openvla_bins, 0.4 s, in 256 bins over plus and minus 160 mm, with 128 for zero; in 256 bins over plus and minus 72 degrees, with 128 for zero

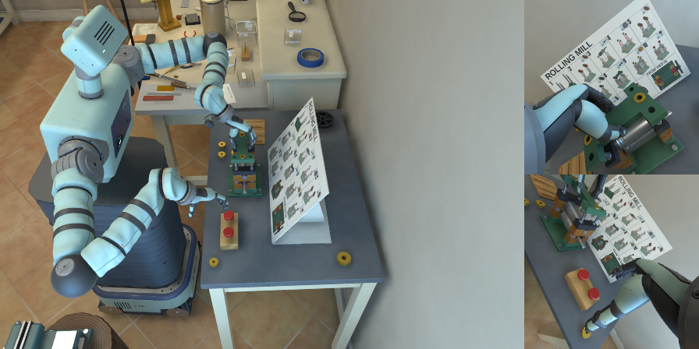R -159 102 1155, 0 66 75, 93 -29 25, 81, tips 13 -10 103, 18 89 104, 3 90 105. L -64 -93 1317, 1 80 60, -100 3 -4, 30, tips 11 -17 104, 15 -59 106, 2 -60 105. Base. Camera 1113, 0 -66 -75

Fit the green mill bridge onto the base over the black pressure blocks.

128 128 128 128 128 128 255 128 128 128 128 128 128 128 128 128 132 130 126 135 129 128 47 128 128 128 128 128 128 128 128 128 128 128 128
